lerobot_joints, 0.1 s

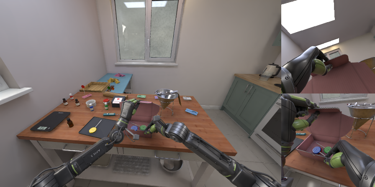R joints 48 31 -55 109 37 -60 81, 520 2 51, 4 65 -76, 100 -5 1, 0, tips 15 38 125, 17 49 125, 6 46 66, -9 41 58, -21 41 52. L joints 38 27 -50 95 -96 -31 135, 616 54 193, 90 -43 -6, -7 -1 -100, 0, tips 16 -39 123, 17 -51 125, 6 -44 63, -9 -41 57, -22 -40 52. Torso joints 318. Base. Camera 111 6 520, 88 6 -47, 7 -100 0
{"right_j1.pos": 48.0, "right_j2.pos": 30.8, "right_j3.pos": -54.6, "right_j4.pos": 108.7, "right_j5.pos": 36.6, "right_j6.pos": -60.1, "right_j7.pos": 80.6, "right_grip.pos": 0, "right_thumb_x.pos": 15.3, "right_thumb_y.pos": 37.7, "right_thumb_z.pos": 124.7, "right_index_x.pos": 17.0, "right_index_y.pos": 49.1, "right_index_z.pos": 125.0, "right_middle_x.pos": 6.1, "right_middle_y.pos": 46.2, "right_middle_z.pos": 65.8, "right_ring_x.pos": -9.4, "right_ring_y.pos": 41.1, "right_ring_z.pos": 57.5, "right_little_x.pos": -21.4, "right_little_y.pos": 40.6, "right_little_z.pos": 51.7, "left_j1.pos": 38.1, "left_j2.pos": 27.4, "left_j3.pos": -50.0, "left_j4.pos": 94.7, "left_j5.pos": -95.7, "left_j6.pos": -31.4, "left_j7.pos": 135.3, "left_grip.pos": 0, "left_thumb_x.pos": 16.1, "left_thumb_y.pos": -39.0, "left_thumb_z.pos": 123.1, "left_index_x.pos": 17.1, "left_index_y.pos": -51.2, "left_index_z.pos": 125.0, "left_middle_x.pos": 6.4, "left_middle_y.pos": -43.9, "left_middle_z.pos": 63.5, "left_ring_x.pos": -9.5, "left_ring_y.pos": -41.2, "left_ring_z.pos": 57.0, "left_little_x.pos": -21.5, "left_little_y.pos": -40.5, "left_little_z.pos": 51.9, "t1.pos": 318.4, "forward.pos": 0.0, "left.pos": 0.0, "turn_left.pos": 0.0}

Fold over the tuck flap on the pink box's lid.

{"right_j1.pos": 47.7, "right_j2.pos": 30.8, "right_j3.pos": -54.7, "right_j4.pos": 108.6, "right_j5.pos": 36.7, "right_j6.pos": -60.1, "right_j7.pos": 80.9, "right_grip.pos": 0, "right_thumb_x.pos": 17.2, "right_thumb_y.pos": 62.7, "right_thumb_z.pos": 114.4, "right_index_x.pos": 20.9, "right_index_y.pos": 26.5, "right_index_z.pos": 114.1, "right_middle_x.pos": 6.7, "right_middle_y.pos": 45.6, "right_middle_z.pos": 64.6, "right_ring_x.pos": -10.5, "right_ring_y.pos": 41.9, "right_ring_z.pos": 55.8, "right_little_x.pos": -21.1, "right_little_y.pos": 40.6, "right_little_z.pos": 51.7, "left_j1.pos": 39.8, "left_j2.pos": 27.4, "left_j3.pos": -55.4, "left_j4.pos": 88.4, "left_j5.pos": -108.9, "left_j6.pos": -40.6, "left_j7.pos": 147.3, "left_grip.pos": 0, "left_thumb_x.pos": 17.6, "left_thumb_y.pos": -57.0, "left_thumb_z.pos": 115.1, "left_index_x.pos": 20.6, "left_index_y.pos": -31.6, "left_index_z.pos": 115.7, "left_middle_x.pos": 6.3, "left_middle_y.pos": -44.4, "left_middle_z.pos": 63.0, "left_ring_x.pos": -10.5, "left_ring_y.pos": -42.2, "left_ring_z.pos": 56.2, "left_little_x.pos": -21.2, "left_little_y.pos": -40.5, "left_little_z.pos": 51.8, "t1.pos": 318.3, "forward.pos": 0.0, "left.pos": 0.1, "turn_left.pos": 0.0}
